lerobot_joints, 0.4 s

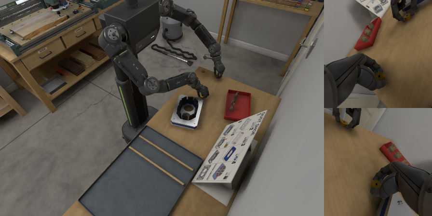R joints 45 4 -87 73 15 -53 57, 471 120 865, 1 0 -100, 87 50 1, 19, tips 13 22 105, 20 53 106, 5 54 106, -8 34 55, -18 33 50. L joints 12 59 -40 86 75 -30 -24, 462 358 865, 0 0 -100, -87 49 0, 20, tips 13 -21 104, 20 -53 106, 5 -54 106, -8 -34 55, -18 -33 50. Torso joints 883. Base. Camera 831 -752 1873, -40 48 -78, 80 59 -5
{"right_j1.pos": 44.7, "right_j2.pos": 4.1, "right_j3.pos": -87.0, "right_j4.pos": 73.3, "right_j5.pos": 14.7, "right_j6.pos": -52.7, "right_j7.pos": 56.9, "right_grip.pos": 24, "right_thumb_x.pos": 12.7, "right_thumb_y.pos": 21.6, "right_thumb_z.pos": 104.7, "right_index_x.pos": 19.9, "right_index_y.pos": 52.7, "right_index_z.pos": 106.2, "right_middle_x.pos": 5.3, "right_middle_y.pos": 54.5, "right_middle_z.pos": 105.5, "right_ring_x.pos": -8.3, "right_ring_y.pos": 34.3, "right_ring_z.pos": 55.0, "right_little_x.pos": -18.2, "right_little_y.pos": 32.6, "right_little_z.pos": 49.8, "left_j1.pos": 11.8, "left_j2.pos": 59.4, "left_j3.pos": -39.9, "left_j4.pos": 85.6, "left_j5.pos": 74.5, "left_j6.pos": -29.7, "left_j7.pos": -24.2, "left_grip.pos": 24, "left_thumb_x.pos": 12.8, "left_thumb_y.pos": -21.5, "left_thumb_z.pos": 104.5, "left_index_x.pos": 20.0, "left_index_y.pos": -52.8, "left_index_z.pos": 105.9, "left_middle_x.pos": 5.2, "left_middle_y.pos": -54.3, "left_middle_z.pos": 105.7, "left_ring_x.pos": -8.3, "left_ring_y.pos": -34.2, "left_ring_z.pos": 55.2, "left_little_x.pos": -18.2, "left_little_y.pos": -32.8, "left_little_z.pos": 50.1, "t1.pos": 882.9, "forward.pos": 0.0, "left.pos": 0.0, "turn_left.pos": 0.0}

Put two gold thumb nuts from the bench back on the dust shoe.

{"right_j1.pos": 45.6, "right_j2.pos": 4.9, "right_j3.pos": -87.0, "right_j4.pos": 75.6, "right_j5.pos": 15.4, "right_j6.pos": -54.3, "right_j7.pos": 57.0, "right_grip.pos": 2, "right_thumb_x.pos": 14.4, "right_thumb_y.pos": 39.7, "right_thumb_z.pos": 99.8, "right_index_x.pos": 19.0, "right_index_y.pos": 43.8, "right_index_z.pos": 103.0, "right_middle_x.pos": 5.3, "right_middle_y.pos": 47.3, "right_middle_z.pos": 102.7, "right_ring_x.pos": -8.3, "right_ring_y.pos": 34.3, "right_ring_z.pos": 53.1, "right_little_x.pos": -17.2, "right_little_y.pos": 32.6, "right_little_z.pos": 47.8, "left_j1.pos": 11.7, "left_j2.pos": 60.7, "left_j3.pos": -39.5, "left_j4.pos": 87.4, "left_j5.pos": 74.0, "left_j6.pos": -30.4, "left_j7.pos": -22.5, "left_grip.pos": 2, "left_thumb_x.pos": 14.7, "left_thumb_y.pos": -39.1, "left_thumb_z.pos": 99.8, "left_index_x.pos": 18.3, "left_index_y.pos": -44.2, "left_index_z.pos": 103.0, "left_middle_x.pos": 5.3, "left_middle_y.pos": -47.0, "left_middle_z.pos": 102.1, "left_ring_x.pos": -8.3, "left_ring_y.pos": -34.2, "left_ring_z.pos": 52.2, "left_little_x.pos": -17.2, "left_little_y.pos": -32.8, "left_little_z.pos": 48.1, "t1.pos": 883.4, "forward.pos": -0.1, "left.pos": 0.0, "turn_left.pos": 0.0}
